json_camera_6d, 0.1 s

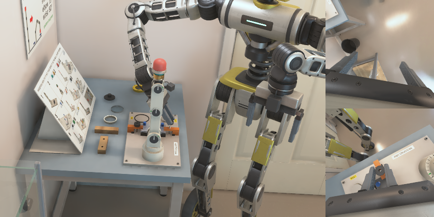R 30 45 1598, 47 83 31, -28 47 -84, 23. L 290 55 1089, -8 86 51, 83 34 -44, 110. Base. Camera 936, 8 -86 -51
{"right": {"position": [0.030, 0.045, 1.598], "rotation": [0.836, -0.313, -0.451, -0.276, 0.470, -0.838], "gripper": 0.023}, "left": {"position": [0.290, 0.055, 1.089], "rotation": [0.548, -0.394, 0.738, 0.833, 0.337, -0.439], "gripper": 0.110}, "base": [0.000, 0.000, 0.000]}

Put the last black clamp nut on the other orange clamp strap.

{"right": {"position": [0.030, 0.046, 1.600], "rotation": [0.836, -0.314, -0.450, -0.275, 0.471, -0.838], "gripper": 0.012}, "left": {"position": [0.290, 0.055, 1.089], "rotation": [0.548, -0.394, 0.738, 0.833, 0.337, -0.439], "gripper": 0.110}, "base": [0.000, 0.000, 0.000]}
